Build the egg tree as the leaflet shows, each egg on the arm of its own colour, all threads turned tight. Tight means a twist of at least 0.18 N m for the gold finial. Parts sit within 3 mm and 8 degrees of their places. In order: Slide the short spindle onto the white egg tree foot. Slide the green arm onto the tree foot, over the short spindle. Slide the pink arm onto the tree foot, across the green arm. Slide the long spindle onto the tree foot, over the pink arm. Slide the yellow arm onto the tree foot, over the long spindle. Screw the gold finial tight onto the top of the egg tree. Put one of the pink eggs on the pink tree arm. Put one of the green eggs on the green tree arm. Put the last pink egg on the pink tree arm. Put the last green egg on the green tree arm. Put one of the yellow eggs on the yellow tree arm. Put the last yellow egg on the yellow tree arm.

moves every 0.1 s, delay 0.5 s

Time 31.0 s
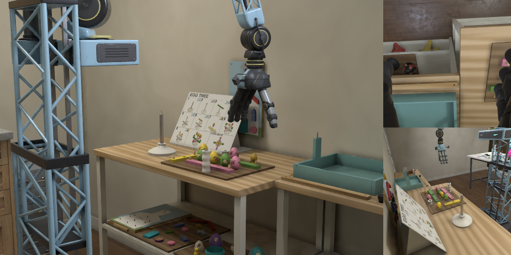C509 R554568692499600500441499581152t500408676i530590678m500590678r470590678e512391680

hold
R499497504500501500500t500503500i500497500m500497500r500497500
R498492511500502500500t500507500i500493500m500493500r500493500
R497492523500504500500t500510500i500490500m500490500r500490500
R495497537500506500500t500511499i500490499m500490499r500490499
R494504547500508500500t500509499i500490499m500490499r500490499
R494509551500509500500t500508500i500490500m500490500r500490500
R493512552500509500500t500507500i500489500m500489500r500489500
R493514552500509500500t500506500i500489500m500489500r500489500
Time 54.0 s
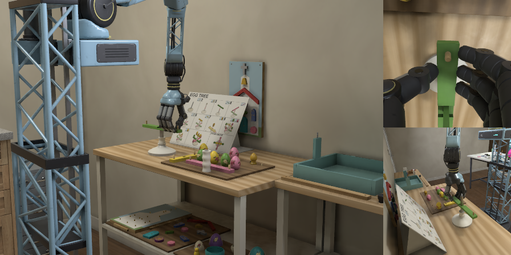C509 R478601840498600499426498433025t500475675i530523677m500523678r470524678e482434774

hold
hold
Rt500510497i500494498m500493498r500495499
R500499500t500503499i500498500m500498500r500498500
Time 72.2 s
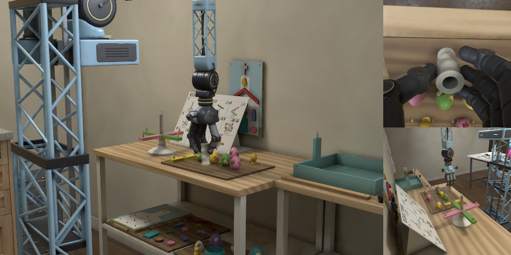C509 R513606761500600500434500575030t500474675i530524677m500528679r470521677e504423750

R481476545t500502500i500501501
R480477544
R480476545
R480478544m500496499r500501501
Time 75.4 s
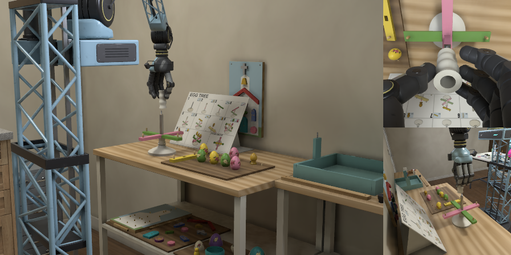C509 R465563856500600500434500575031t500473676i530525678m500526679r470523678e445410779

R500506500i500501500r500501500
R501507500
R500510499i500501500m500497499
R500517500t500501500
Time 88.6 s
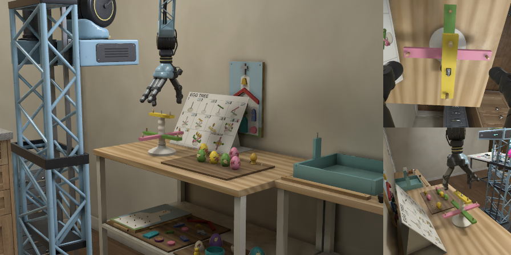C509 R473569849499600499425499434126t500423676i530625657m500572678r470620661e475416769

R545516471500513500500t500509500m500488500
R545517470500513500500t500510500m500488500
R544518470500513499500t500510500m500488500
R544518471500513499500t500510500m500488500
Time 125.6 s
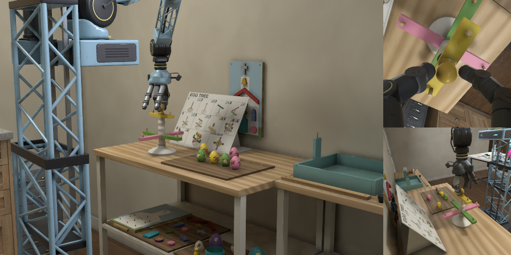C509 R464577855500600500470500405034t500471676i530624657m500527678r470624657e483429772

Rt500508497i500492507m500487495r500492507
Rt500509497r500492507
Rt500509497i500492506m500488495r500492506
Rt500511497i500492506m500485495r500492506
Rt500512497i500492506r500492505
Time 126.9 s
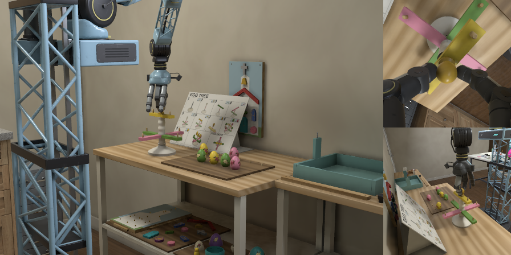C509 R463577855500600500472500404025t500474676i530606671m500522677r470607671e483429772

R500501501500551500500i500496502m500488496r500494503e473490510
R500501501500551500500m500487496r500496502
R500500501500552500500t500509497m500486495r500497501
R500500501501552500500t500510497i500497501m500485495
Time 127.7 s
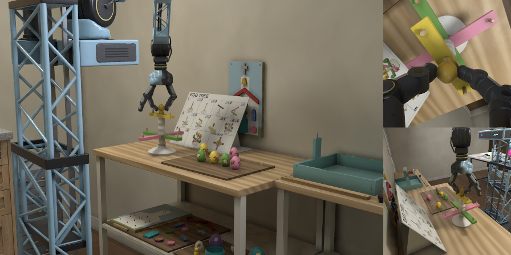C509 R463577856500600500400500495025t500475675i530599675m500523677r470597675e468423777

R500500500501556500500
R500500501501556500500
R500500501500555500500t500510497m500487496
R500500501500555501500
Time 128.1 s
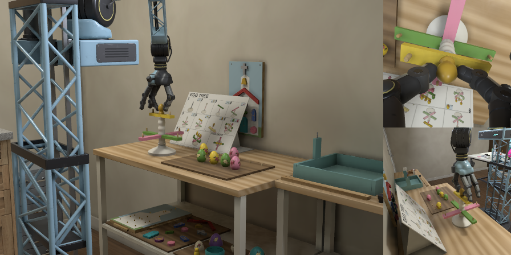C509 R464577856500600500425500566025t500475675i530596676m500522677r470595676e458420780

R500500501501556500500
R500500500501556500500t500509497m500489496
R500500501501555500500
R500500501500554500500m500490497
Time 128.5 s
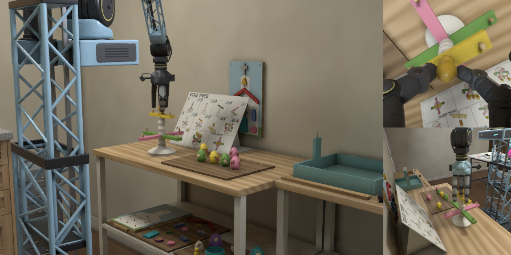C509 R464577856500600500495500600024t500474675i530595676m500522677r470594676e447419783

R500500501500553500500
R499500501500553500500e470507506
R500500501501552500500
R500500501501551500500
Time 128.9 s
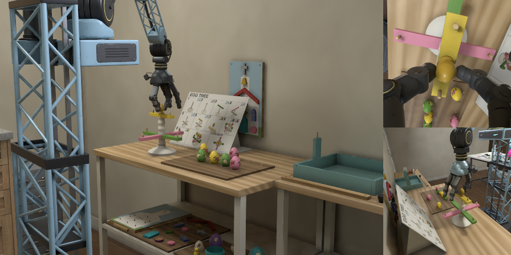C509 R464577855500600500569500573024t500474676i530595676m500521677r470594676e437419786

R500500501500551500500
R500500501500551500500
R499500501500551500500t500508498m500490497
R499500501500550500500
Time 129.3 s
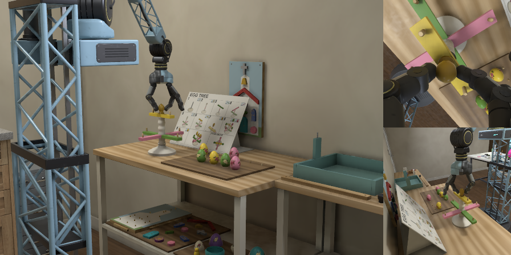C509 R464577855500600500600500494025t500474675i530595676m500522677r470594676e423422788

R499500500500547500500e476513503
R499500500500537500500
R499500500500526500500t500505498m500492497
R500500500501514500500t500502499m500497499
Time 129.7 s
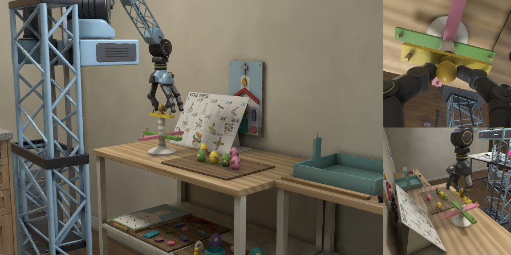C509 R464577855500600500576500435025t500474675i530595676m500522678r470594676e416425790

Rt500499500m500500501
R500500500500500500500m500501500
Rt500499500
Rt500499500m500500499
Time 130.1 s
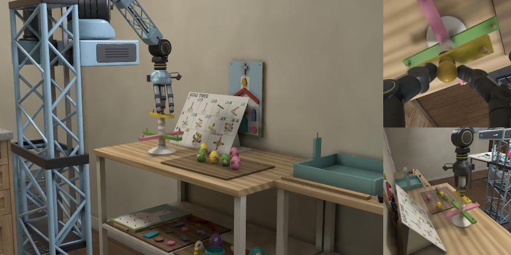C509 R463577855500600500520500402025t500475675i530595676m500522678r470594676e407430791

Rt500497500m500501500
Rm500502500
Rt500499500
Ri500502499r500502499
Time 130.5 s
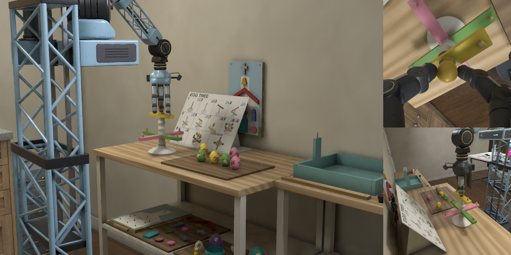C509 R463577855500600500508500400028t500474675i530595676m500524679r470594676e406430791

Ri500515492r500515492
Rt500499500i500517491r500520489
Ri500516490r500517490
R500500499500499500500i500516489r500514490
R500499499500491500500i500513490r500512491
R501498499500481500500i500510492
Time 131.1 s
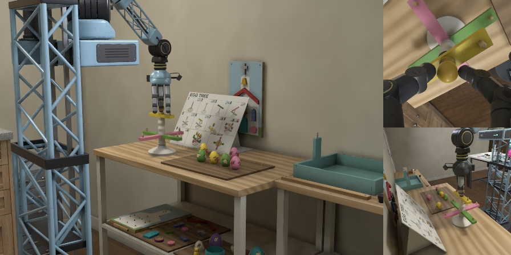C509 R463577855500600500508500400032t500471676i530598675m500527678r470598675e406430791

R502498499500468500500r500506495e523486497
R502499499500458500500i500504496
R502499500500452500500
R501500500500449499500
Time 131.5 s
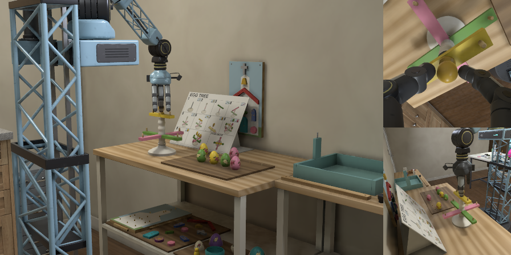C509 R463577855500600500513500401033t500470676i530621661m500527678r470619662e406430791

R500500500500449499500i500504496
R501499500500449500500
R502500500499449500500
R502499500499448500500
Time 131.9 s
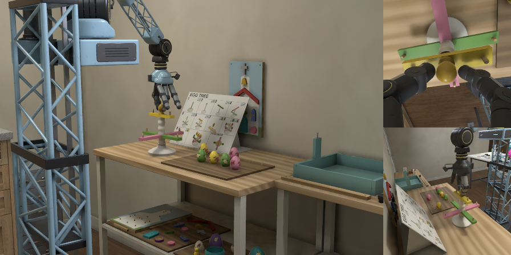C509 R464577855500600500564500423033t500470676i530622660m500527678r470624657e416425790

R500500501500447500500
R501499500500446500500
R501500500500446500500
R501500500500446500500
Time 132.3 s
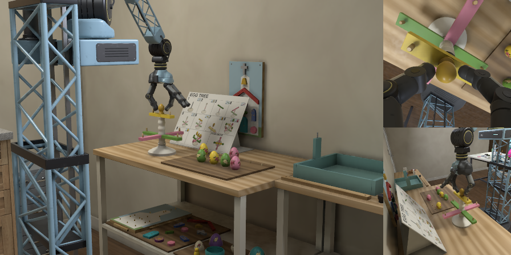C509 R464577855500600500597500478033t500470676i530622660m500527678r470625657e423422788

R500500501500445500500t500501500
R500500501499444500500
R500500501499446500500
R500500500500459500500
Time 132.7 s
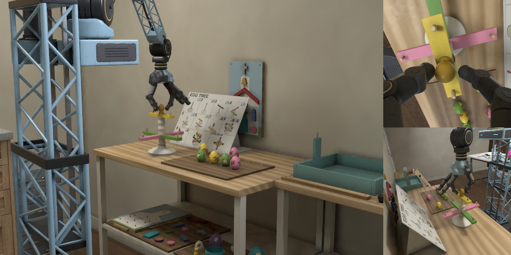C509 R464577856500600500579500561034t500470676i530622660m500527678r470625657e437419785

R500500500500474500500t500500501i500503497m500498500
R499499500500488500500t500499500m500495500
hold
R500500499m500495500
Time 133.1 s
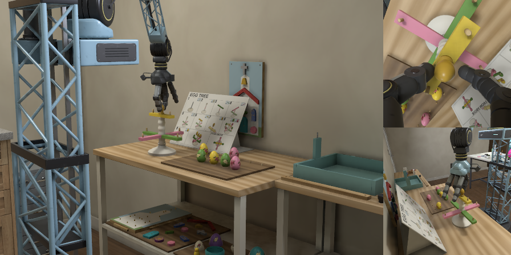C509 R464577856500600500521500598034t500470676i530622660m500527678r470625657e445419784

Rt500507499i500503497m500494498r500498502
Rt500515496i500499500m500484493r500494505
Rt500522493i500496503m500474488r500493506
Rt500518493i500494505m500476489r500492506
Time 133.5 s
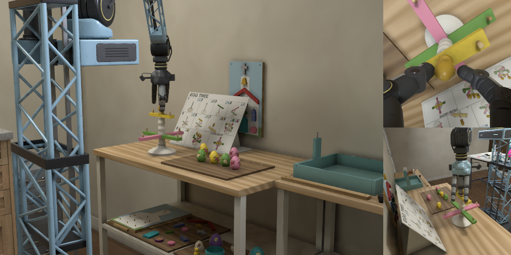C509 R464577856500600500487500599032t500469676i530621660m500524678r470625657e451419782

Rt500518494i500495504m500476490r500492506
Rt500517494i500496503r500492506
Rm500477491r500492505
Rt500516495i500497502r500492505
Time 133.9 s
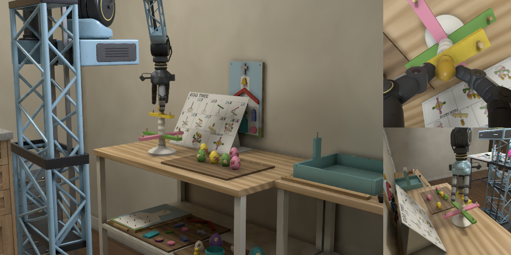C509 R464577856500600500488500599024t500472676i530618663m500520677r470621660e451419782

Rm500478491r500492505
R500499501500501500500r500492505
R500501500500509500500t500516495i500499500m500479491r500492505
R500502500500521500500i500498501m500479492r500492504
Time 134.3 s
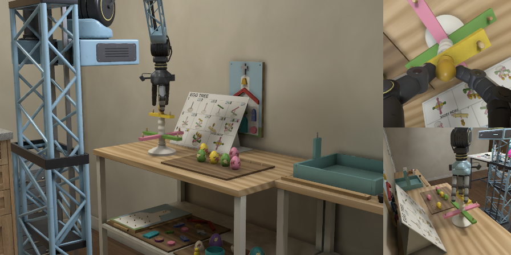C509 R464577856500600500488500599023t500473675i530611668m500520677r470612667e451419782

R500502499500537500500t500515495i500497502m500480492
R499502499501549500500i500495503
R499501499501556501500i500496502r500497501
R499501499500557501500i500499501
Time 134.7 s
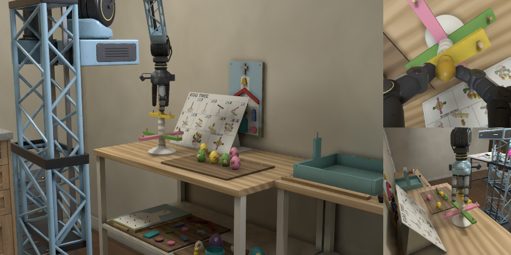C509 R464577856500600500492500600023t500473676i530608670m500520677r470601673e451419782

R498501499500556500500i500498501m500480492
R498501499500555500500
R498501500501555500500i500501499
R498501500501555500500i500500499
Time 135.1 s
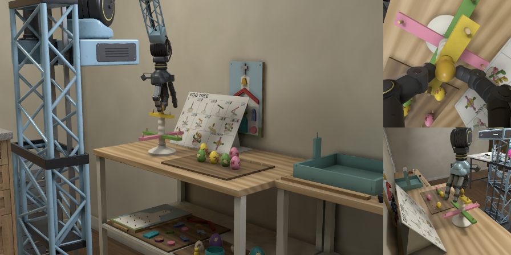C509 R464577856500600500544500590023t500473675i530604672m500520677r470596676e445419784

R498501501500554500500i500499500m500481492
R498501501500553501500i500497502
R499501501500552501500i500495502
R499501501500552500500i500496502m500478492
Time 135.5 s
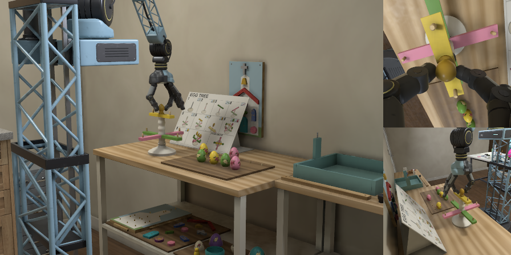C509 R464577855500600500595500531024t500473675i530601674m500520677r470594676e434419786

R499501502500552500500
R499501502501551500500i500497501m500477491e473512504
R500501502501548500500
R500501501500537500500m500479492
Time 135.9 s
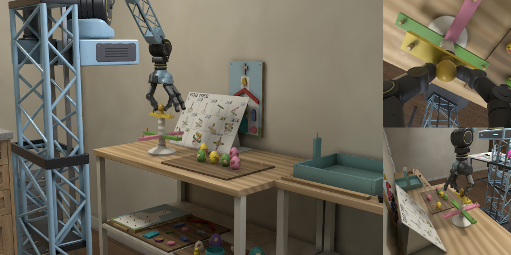C509 R464577855500600500590500456024t500474675i530601674m500521677r470594676e424422788

R500501501500525500500
R500501501500513500500
hold
hold
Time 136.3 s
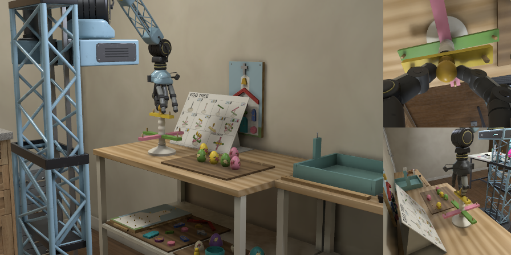C509 R463577855500600500538500408023t500474675i530596676m500521677r470594676e414426790

R500501501501502500500
R499501500501509500500
R499501501500517500500
R499501501500521501500
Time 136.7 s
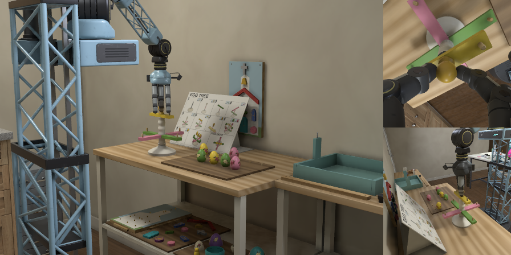C509 R464577855500600499509499400023t500474675i530594676m500521677r470594676e408429791

R499501501500521501500
R499501501501522500500
R499501501501521500500
R499500501500514500500
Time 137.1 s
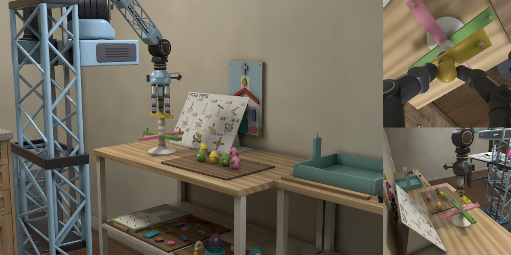C509 R464577855500600500501500400023t500474675i530594676m500521677r470594676e408429791

hold
hold
hold
R500501500501507500500
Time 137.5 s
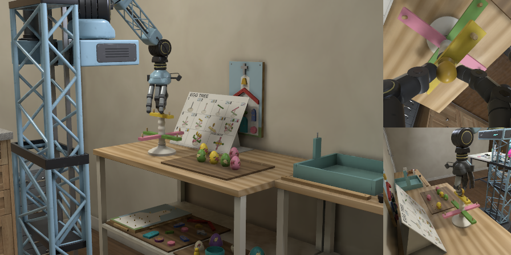C509 R464577855500600500471500404024t500474675i530594676m500521677r470594676e405431791

R500500500501514500500
R501500500500517500500
R501500500500518500500
R502500499500518500500
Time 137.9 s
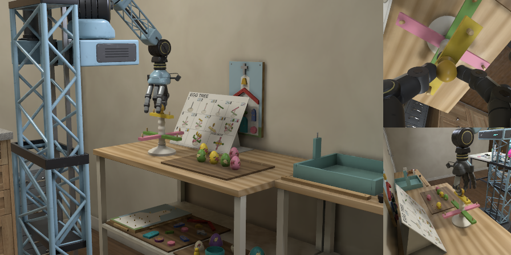C509 R463577855500600499464499407024t500475675i530594676m500521677r470594676e403432791

R502500498500517500500e490508501
R503501498500515500500e483515502
R503502496500514500500e470529503
R502501496500512500500t500512496m500481493e461542503
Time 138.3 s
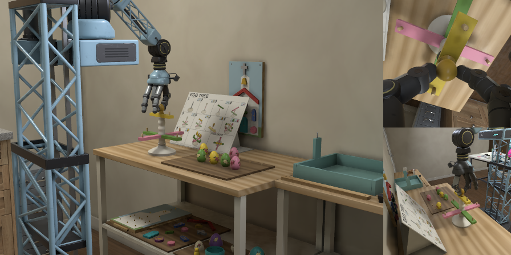C509 R463578856500600500448500415023t500475675i530594676m500521677r470594676e402433792

R500500497500507500500e469534501
Rt500512496m500483493
Rm500486494
Rm500486495
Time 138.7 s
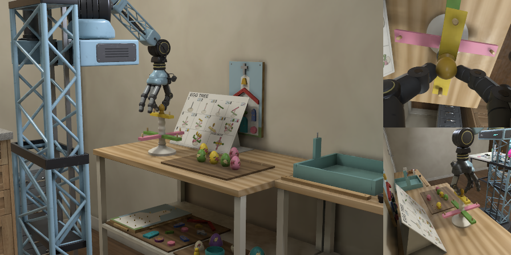C509 R463578856500600500430500428022t500475675i530594676m500520677r470594676e397436792

Rt500509497m500490496
R500500498t500503499m500496499
Rt500499500m500501500
hold
